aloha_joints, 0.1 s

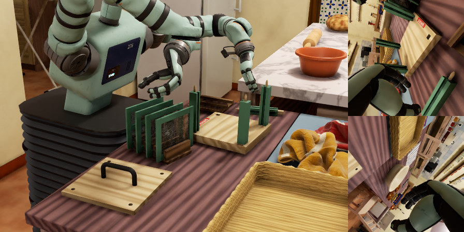R joints 161 58 -147 114 -143 129 -172, 474 -375 240, -49 -80 -34, 87 -48 -12, 33, tips 12 16 104, 18 62 105, 3 62 105. L joints 70 79 -43 123 -119 63 144, 541 186 96, 43 12 -90, -27 96 0, 34, tips 12 -16 104, 18 -62 105, 3 -63 105. Torso joints 129. Base. Camera 986 -1212 564, -44 82 -37, 88 47 0
[1.221, 1.378, -0.756, 2.139, -2.071, 1.097, 2.506, 0.42, 0.012, -0.016, 0.104, 0.018, -0.062, 0.105, 0.003, -0.063, 0.105, 2.804, 1.015, -2.564, 1.989, -2.489, 2.257, -3.001, 0.41, 0.012, 0.016, 0.104, 0.018, 0.062, 0.105, 0.003, 0.062, 0.105, 0.129, 0.000, 0.000, 0.000]

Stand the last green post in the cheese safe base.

[1.178, 1.356, -0.778, 2.144, -2.135, 1.072, 2.538, 0.42, 0.012, -0.016, 0.104, 0.018, -0.063, 0.105, 0.003, -0.062, 0.106, 2.804, 1.015, -2.564, 1.989, -2.490, 2.257, -3.000, 0.41, 0.013, 0.017, 0.105, 0.018, 0.061, 0.105, 0.003, 0.062, 0.106, 0.129, 0.000, 0.000, 0.000]
